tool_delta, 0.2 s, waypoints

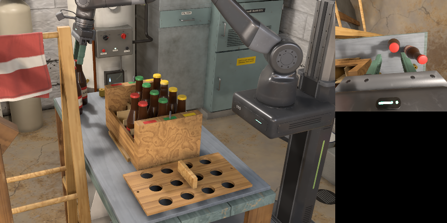R -313 505 1445, -20 97 -10, -43 1 90, 48. Base. Camera 741, 1 44 90, 100 -3 0

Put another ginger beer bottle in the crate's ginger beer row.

R508510504499502500500 B500500500
